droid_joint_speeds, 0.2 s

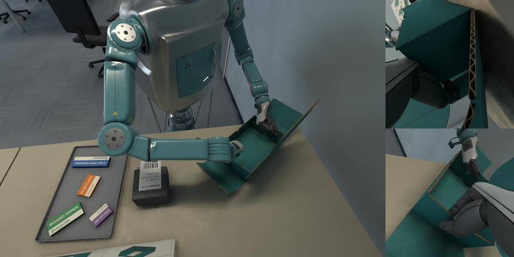R joints 57 38 -64 95 84 -62 -45, 458 -110 834, 0 0 -100, 4 100 0, 0, tips 15 38 124, 17 50 125, 6 45 62. L joints 9 33 -33 111 16 -16 -65, 509 136 845, 95 6 -32, -7 100 -2, 0, tips 16 -40 123, 17 -52 125, 7 -45 63. Torso joints 299. Base. Camera 622 -446 1464, -47 41 -78, 66 75 0

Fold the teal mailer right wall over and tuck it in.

[0.00, 0.00, 0.00, -0.01, 0.00, 0.00, 0.00, 1.00, -0.009, -0.059, 0.032, -0.015, 0.060, 0.037, 0.000, 0.000, 0.000, -0.11, -0.15, 0.10, -0.03, -0.18, 0.09, -0.06, 1.00, -0.007, 0.000, 0.000, 0.000, 0.000, 0.000, 0.000, 0.000, 0.000, 0.000, 0.000, 0.000, 0.00]
